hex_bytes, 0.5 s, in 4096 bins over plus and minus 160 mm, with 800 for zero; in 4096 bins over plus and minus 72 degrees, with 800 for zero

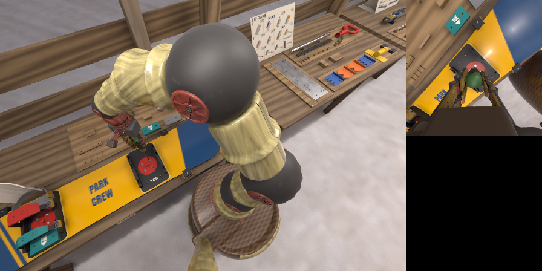R -286 659 314, 0 100 0, 98 0 -20, 32. Base. Camera 865, 0 88 48, 100 0 0

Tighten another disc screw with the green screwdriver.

78D7837FB7F97F917CD42800800800
